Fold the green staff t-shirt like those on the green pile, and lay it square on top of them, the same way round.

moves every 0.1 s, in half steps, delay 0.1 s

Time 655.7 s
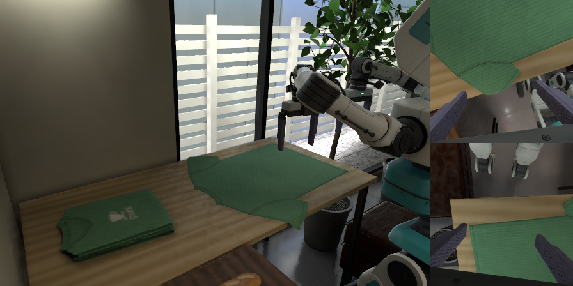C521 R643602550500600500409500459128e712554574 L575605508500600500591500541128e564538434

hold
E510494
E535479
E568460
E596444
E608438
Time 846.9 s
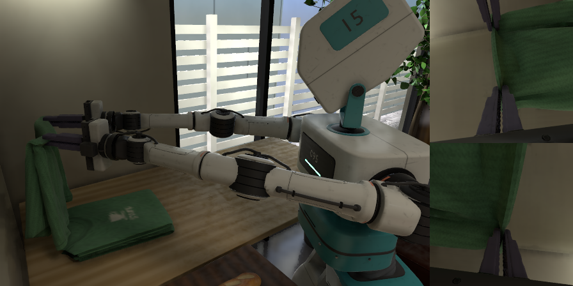C521 R364571477401497487503400502006e506577493 L387571436402498521498600498005e519572387

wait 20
Re501502504
Re499510498
Re498512494
Re498514494
Re498518492
Re500520492
Re499522490
Re498526488
Re498528486
Re497530484
Re497532482
Re498534480
R500502500e498538480 L500504500
R501512502501500498500e500506506 L500512500
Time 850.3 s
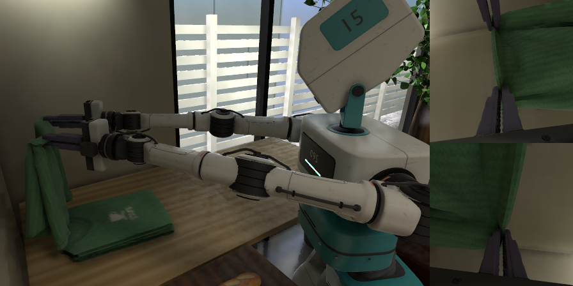C521 R364571477401497487503400502006e506577493 L387571436402498521498600498005e519572387

R499526504e501516510 L498524501502500499500
R500538506503500495500e500526515 L499536504503500497500
R503546511505498494500 L504546507503498495500
R512550513505492494500e505590517 L516550510502492493500e499512496
R524546516504486493500e512600532 L526546515504486493500e500504500
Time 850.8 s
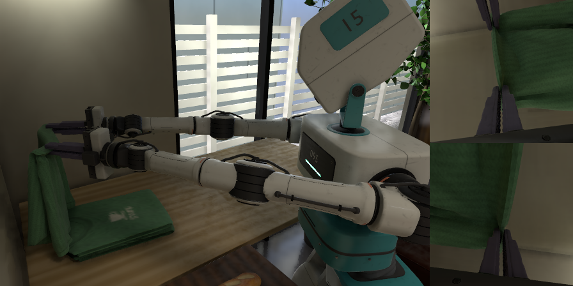C521 R364579478401501486499400500006e506581498 L387579437402500521500600500005e519576387

R536554531505480490500e519602555 L532546517506486492500
R547554551508478491500 L534546521503488491500
R550548550508480493500 L534546521503492491500
R542540529506486492500 L536544523505494490500
R536540514505488490500 L536544516505494490500
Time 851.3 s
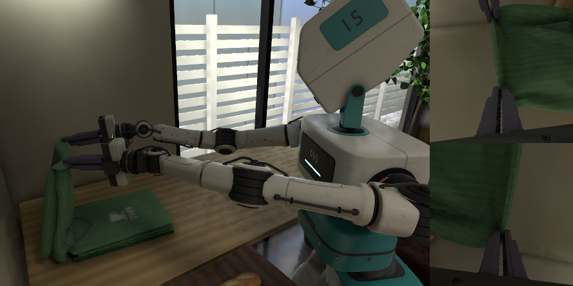C521 R373592484404510473491401496006e510600511 L395592442401507510508600504005e519577386

R537542518505490490500 L537544518505496488500
R538544522505492490500 L538542522505496488500
R540542521505492488500 L538542522505496488500
R540542521505492488500 L540544521505498488500e499502502
R540542521505494488500 L540544521507498489500e499500504
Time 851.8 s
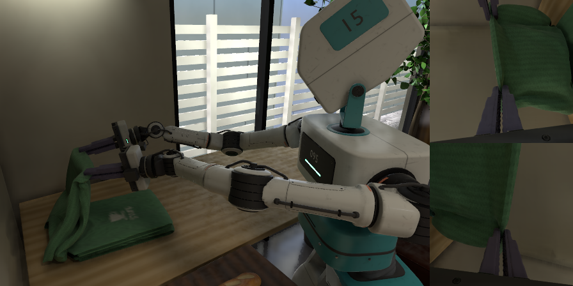C521 R383604489409521465481402490006e517607523 L405604448402518506518598510005e518579386

R540542521505494488500 L540542521507498489500e499506504
R540544521505494488500 L538542522505498488500
R538542522505496488500 L537542520505500488500
R537542520505496488500 L540542521507500488500
R537544520507496488500 L537542520507500488500
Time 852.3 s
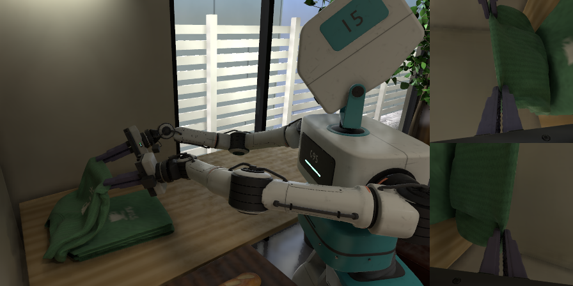C521 R394615495413532462472405485006e525610533 L416616454404527506528595515005e518581386

R537544520505496488500 L537544520507500488500
R537544520504496486500 L537544520507500489500
R537542520505496488500 L537542520507502489500
R537542520505496488500 L538542522505502490500e502506501
R537542520505496488500 L537542520507502489500
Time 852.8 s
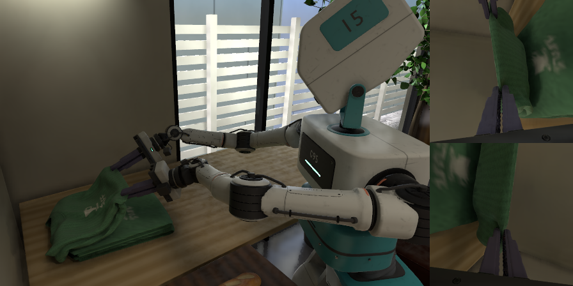C521 R405627501419543461462410479006e532612540 L427628459407537509538590521005e518585386

R537542520505496488500 L537544520507502489500
R537542520505498488500 L537542518507502488500
R535540519505498488500 L535538519507504489500
R534538517505498488500 L534538517508504491500
R530534516503498491500 L530534516506504492500
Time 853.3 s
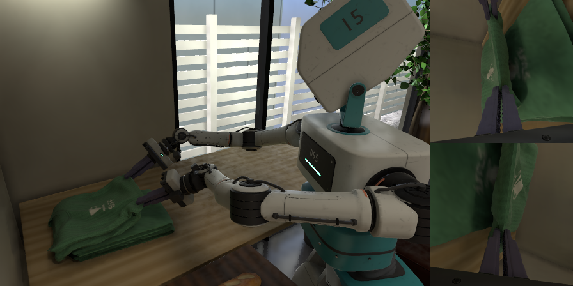C521 R415639506425554461453416474006e539611546 L437639465412545514547584526004e519589386

R525528513503500491500 L527530515506502492500
R521524513504500493500 L522524512507502494500
R517520509503500495500 L517520509505502494500
R515516508503500495500 L512516507503502495500
R510510505 L510510505
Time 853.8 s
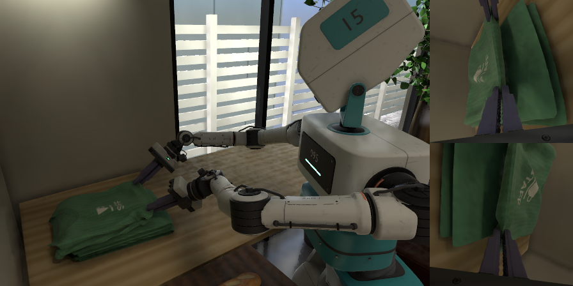C521 R422646510430560462447420471006e543611549 L444647468415549518553580529004e519593386

hold
R502502499499498498500
R500500500
hold
hold
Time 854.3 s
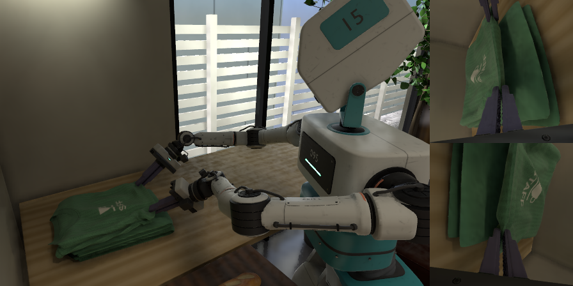C521 R423648510431562462446421471006e543611549 L445648469416550519553579529004e519594386

R504502501 L507500502502500499500
R508504500502500499500 L513500502501500498500
R513506500 L517502501
R517508501 L519504501499498498500e499494504
R520508502 L520508502
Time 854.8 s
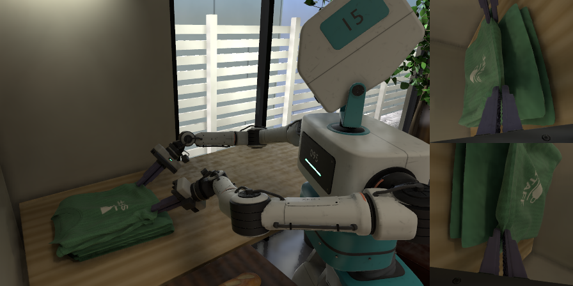C521 R425648510431562462446421470006e545611550 L447648469416551519554579530004e519594386

R518506505 L520508504498498499500
R516508504 L518508505498498499500
R516508506 L516510506498498499500
R516510506 L516510506498496499500
R514510506 L516510506
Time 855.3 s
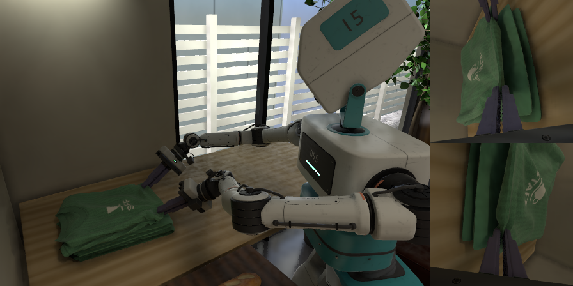C521 R429651511431562462446422470006e549610553 L452651470416552516554579529005e520594388

R514508504 L516510504499498498500
R511508503 L514510504499498496500e504516507
R507508504 L510508505e505520503
R506508505 L507506502e502518501
R505504503 L505506503
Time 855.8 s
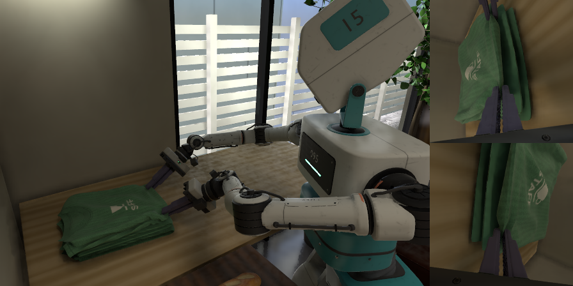C521 R433653512431562462446421470006e552609555 L455652471416552513554579530005e521597390

hold
hold
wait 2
R500502500
R500502500500500500507 L502506501501500498515
L504506501501500498509
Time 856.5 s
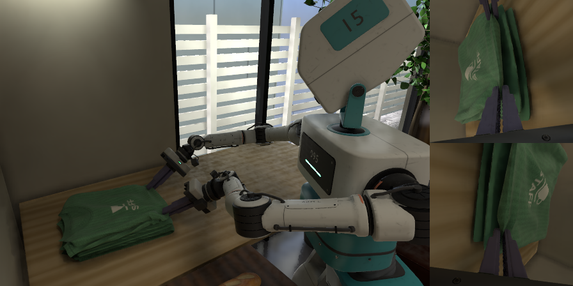C521 R433653513431562462446421470006e553609556 L456653471416552513553579530005e521598390

R500504500500500500516 L504508501501500498517
hold
L502510501
hold
hold
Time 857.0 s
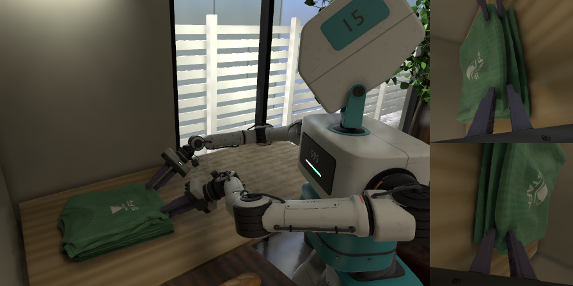C521 R433653513431561462446421470022e553609556 L456652471415552513553579530021e521599390

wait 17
R498502501500500500497
R498502501500500500509
R498502501500500500490
hold
hold
hold
R500500500500500500509
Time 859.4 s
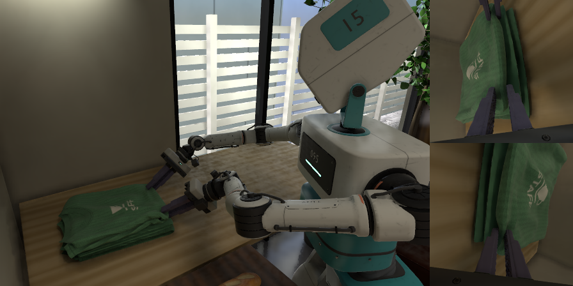C521 R433653513431562462446421470013e553609556 L456652471415552513553579530021e521599390

hold
hold
hold
hold
hold
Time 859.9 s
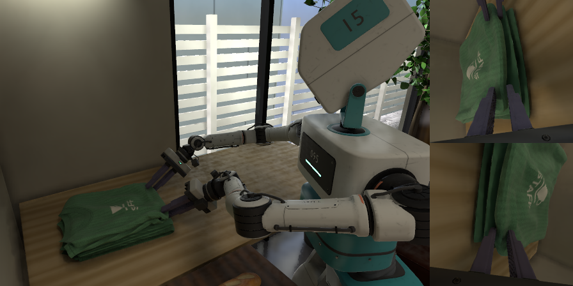C521 R433653513431562462446421470022e553609556 L456652471415552513553579530021e521598390

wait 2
R501502502 L503510503
R503502503 L507510504501502498500
R508502506 L512510507503504497500
R515500508 L521508508503506497500
R520498511 L528508508505506496503
R522496512 L531504505507508496500
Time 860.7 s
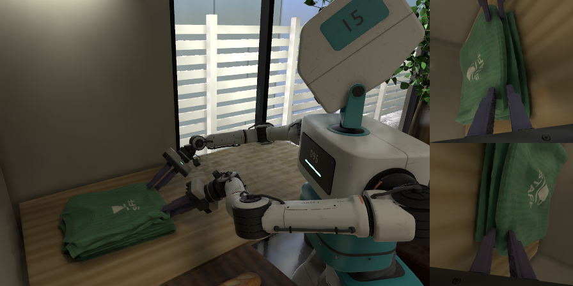C521 R435653514431562462446421470022e555608557 L458652472415551515553579530021e521599389

R523494514500500500503 L532502503508510498500
R522490512 L529498500508510498500
R520490511499498498504 L525494494505508496503
R516488510501496498500 L521488487499506498500
R513484509503494497504 L518482478494504500503
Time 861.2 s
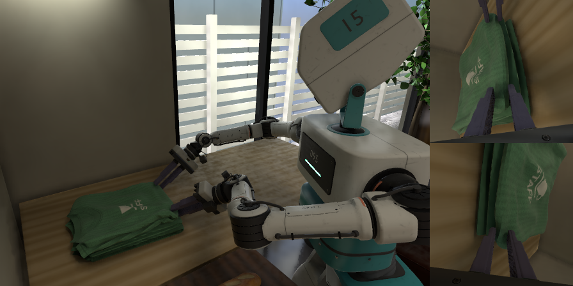C521 R441651517431562462446421470026e560603561 L466651472418551525557576531026e520599382

R512476507503492497500 L519474473492504500500e492472480
R512468505501490498504 L519470467490502501505e491464478
R510466505501490498500 L520466463490502501500e492466475
R508464506503490495505 L521464458490502501504e493470464
R507460504503490495500 L521462458489502499500
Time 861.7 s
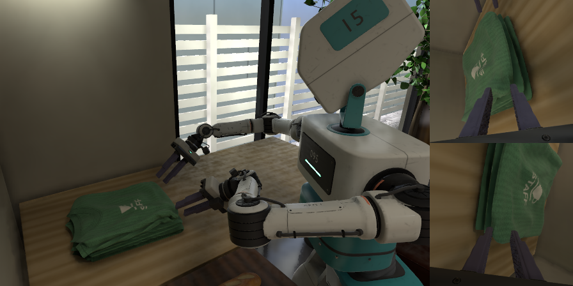C521 R445644519436564458447423464034e562599562 L471644464418552524557579523034e517592375

R507460502503490497503 L521460458489502499504
R502464501503490497500 L518464457490502501500
R500464500503490495504 L515466454488502502504
R498464499503490495500 L510466451487504500500
R496464499503488497505 L506468450487504500504
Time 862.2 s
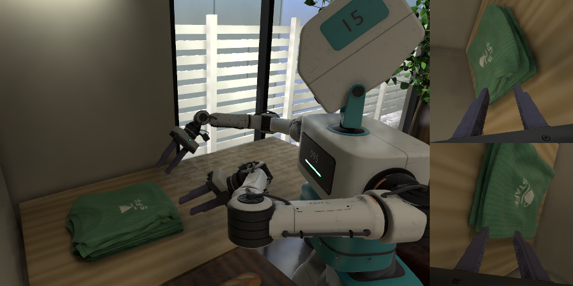C521 R446633520443568454448427457046e558598561 L477634452419554521557581513046e517584366

R494462495503488497500 L501468448485502500500e506458457
R492462494503488495503 L498466444485502500504
R488464495505488494500 L495468443487502500500
R488466493505488496503 L491470442487502500503
R488468493503490497500 L488472447490502501500
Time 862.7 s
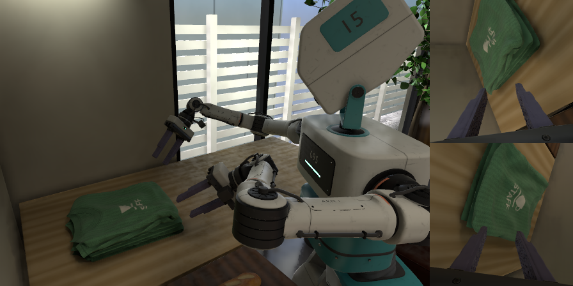C521 R444623519451572450450430449054e548599557 L477624437419557517558582501054e519574353

R488472493501492498500 L491476455492502500500
R490476495501494498500 L492480461492502500500
R492480494501496498503 L494484466492502500503
R493484496502496499500 L494488475
R495490497502498499500 L495492483498500499500
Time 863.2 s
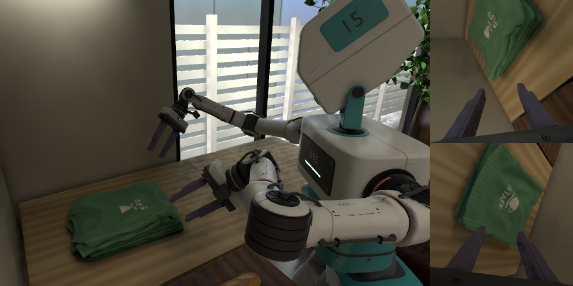C521 R441615517457574448452433444060e539597552 L475618425419558514557582492060e523568341

L497494490498500501500
hold
hold
R494502500498502499503
R489502497493508496508
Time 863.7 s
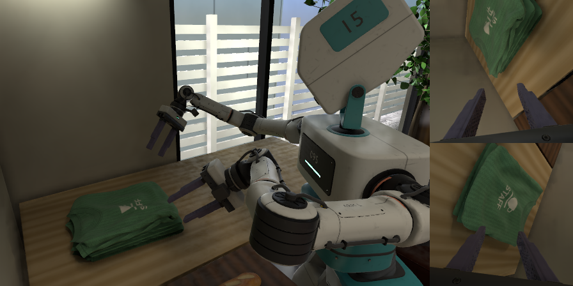C521 R441614517458574448453433443060e537596551 L474617422419558513557582491060e524568339

R482502495490514495500
R477502494488518493515
R473504494483520493500
R471506494481524491506
R469506495481526491500
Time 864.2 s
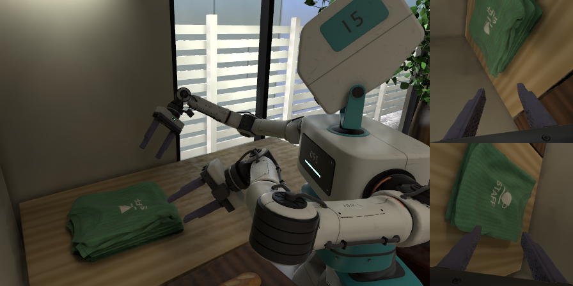C521 R435615515455571446442431457075e535597549 L474617422419558513557582491060e524568339

R469504493481524491506
R469506493481524491500
R469506493483524493505
R469506493483524491500
R470508492481526491505
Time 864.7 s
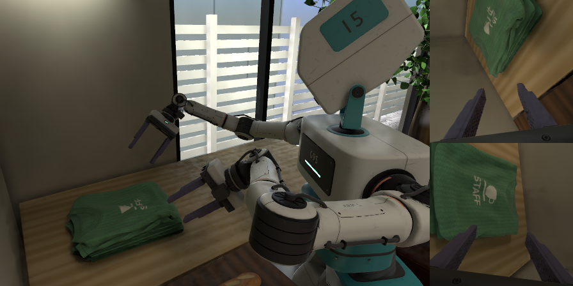C521 R427616513448565445429431485092e532599546 L474617422419558513557582491060e524568339

R470508492481526491500
R470508492481524491504
R470508490481524491500
R472510492483524491504
R472508492483524493500
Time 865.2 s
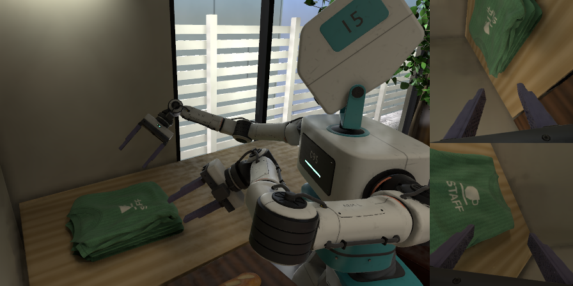C521 R418618511441560447423438515101e529601543 L474617422419558513557582491060e524568339

R472508492481526493504
R472510490481526491500
R472510490481524491504
R472508490481524491500
R472510492481526491503
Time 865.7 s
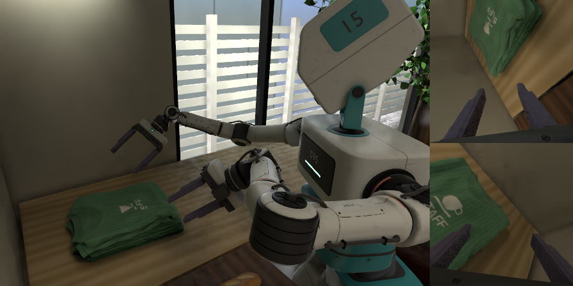C521 R411621508434557451425451544113e528603540 L474617422419558513557582491060e524568339

R474510491481524491500
R474512489483524491504
R472510492483526491500
R472512492481526491500
R472512492481524491500
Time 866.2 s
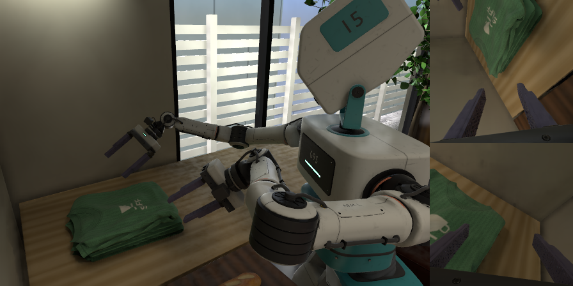C521 R403624506428555457435468569120e525605536 L474617422419558513557582491060e524568339

R474512491481524491505
R474512491481526491500
R474516491483526491500
R476516490483524491500
R477516492481524491503
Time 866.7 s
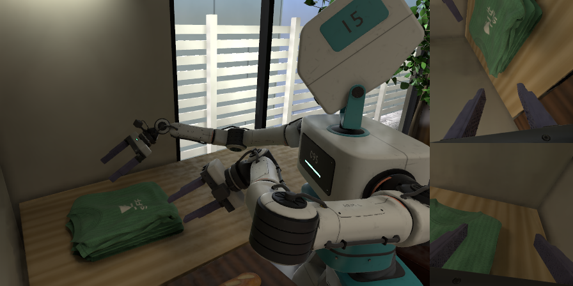C521 R396628503424554465452487587125e521606530 L474617422419558513557582491060e524568339

R477518492481526491500
R477518492481524491500
R477518492483524493500
R479520492485522492500
R480522489486518494500
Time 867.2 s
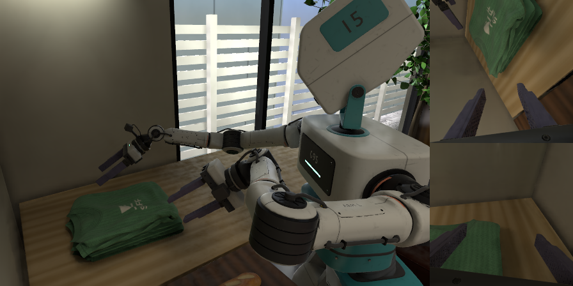C521 R389633501421555473473508596128e517605523 L474617422419558513557582491060e524568339

R482524489488514495500
R483526486490514495500
R487528483492512494500
R488530481493512496500
R488530483493512496500
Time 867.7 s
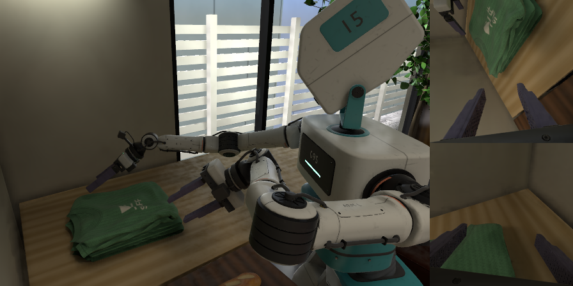C521 R385640497421557478488520597128e513605515 L474617422419558513557582491060e524568339

R490528486493510496500
R492524486493508498500
R494520487495508497500
R495518491495506497500
R496512493498504499500
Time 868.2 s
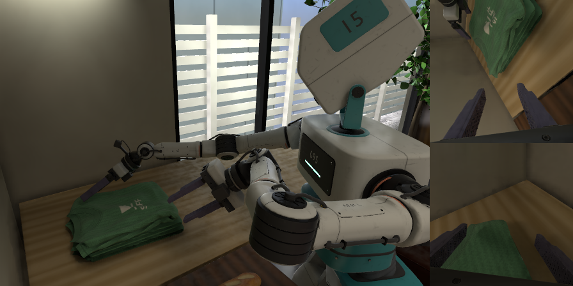C521 R382647493421559482498527596128e510604507 L474617422419558513557582491060e524568339

R498510494498504499500
R499506496
hold
hold
R501498496
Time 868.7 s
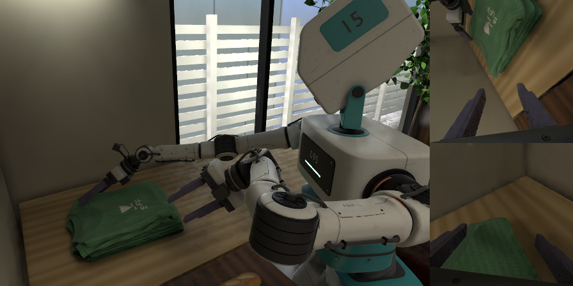C521 R381650492421559483501529596128e510604504 L474617422419558513557582491060e524568339

R502498491
R503500489500502500500
R502500487
R504500486
R506500484
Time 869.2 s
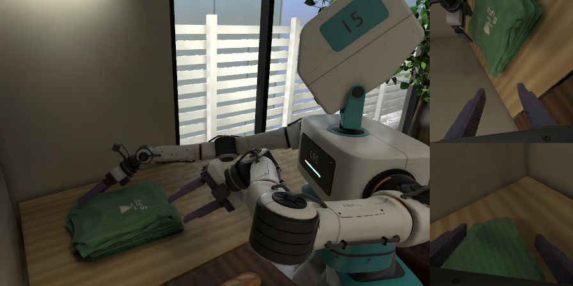C521 R382649490421559483502529596128e510605505 L474617422419558513557582491060e524568339

R504500484
R503500482
R503500482
R504500486
R504500484
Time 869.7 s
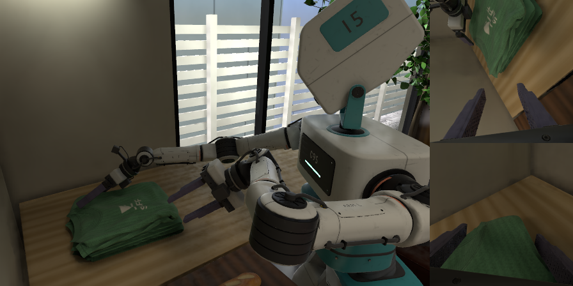C521 R383649485421559483502529596128e511607505 L474617422419558513557582491060e524568339

R504500486
R503500489
R502500493
hold
hold
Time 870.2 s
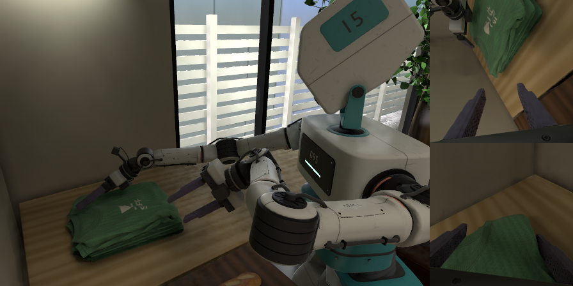C521 R384649482421559483501529596128e511608506 L474617422419558513557582491060e524568339

hold
R498500499501498504500
R494502495502498506500
R489502491503498510500
R488500487503498511500
R488500489503500511500
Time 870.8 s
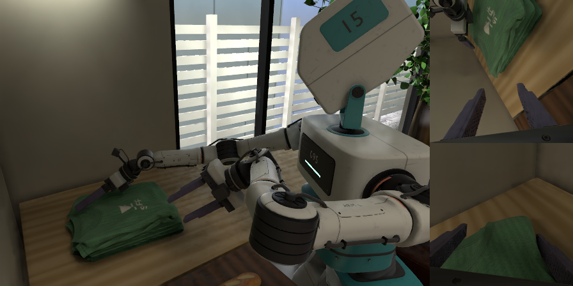C521 R382649481419556483499528596128e511609505 L474617422419558513557582491060e524568339

R486500489502500512500
R486500489502498512500
R486500489502498512500
R486500488502500512500
R486500488503500511500
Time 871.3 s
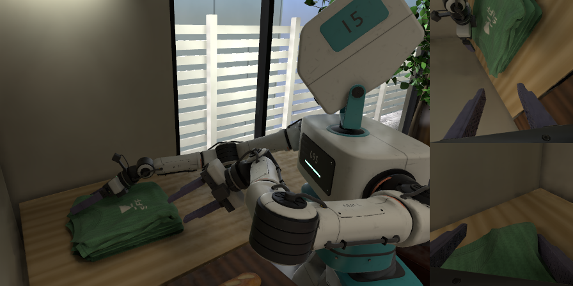C521 R379649478413546483495525597128e511610501 L474617422419558513557582491060e524568339

R488500487503498511500
R489500491501498510500
R492500494502500508500
R495498497502500506500
R497500497
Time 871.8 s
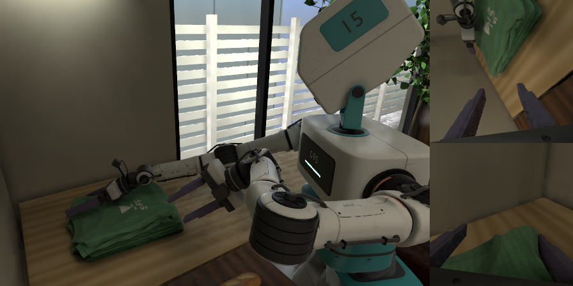C521 R376649475409538484492522597128e510610496 L474617422419558513557582491060e524568339

hold
hold
hold
hold
R501500502499502498500
R500500506
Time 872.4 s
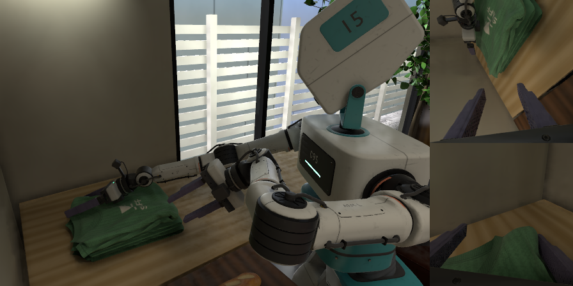C521 R375649475409537483491522597128e510609495 L474617422419558513557582491060e524568339

R502500512499500496500
R501498516500500494500
R502494520500502494500
R504492522500502494500
R508492527500500494500
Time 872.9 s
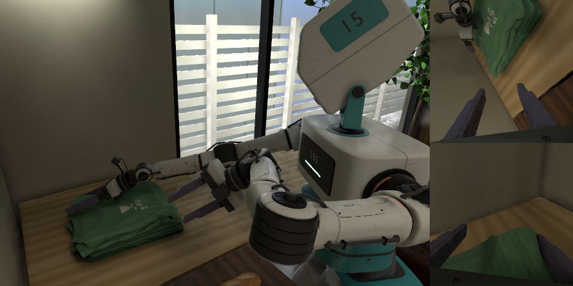C521 R376649478410541484494523597128e510608497 L474617422419558513557582491060e524568339

R509488529500498492500
R512484532500496492500
R512478534502494493500
R516476539502494491500
R518470538502496491500
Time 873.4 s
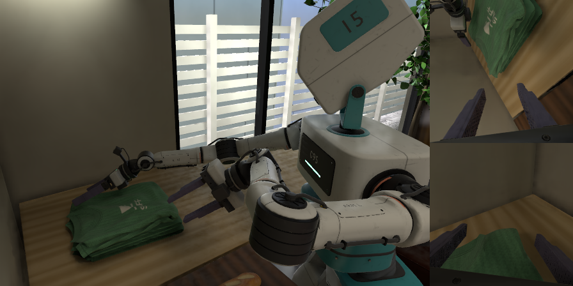C521 R378645487414547483493522597128e511607506 L474617422419558513557582491060e524568339

R524470537502496491500e512496538
R527470534502494491500
R529470533502492493500
R530470531505492494500
R533472528505490494500
